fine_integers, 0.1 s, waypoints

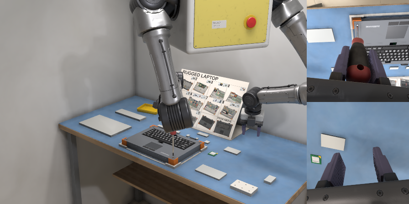R 171 -282 119, 14 -11 -98, -62 -79 0, 52. L 206 78 211, 0 1 -100, 96 28 0, 31. Base. Camera -1154 623 829, 89 -30 -34, -32 -95 -1
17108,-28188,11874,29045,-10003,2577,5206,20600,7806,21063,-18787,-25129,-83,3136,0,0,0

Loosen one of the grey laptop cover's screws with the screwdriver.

17110,-28207,11937,29128,-9958,2547,5205,20738,7756,21367,-24577,-19527,-97,0,-7,-10,4
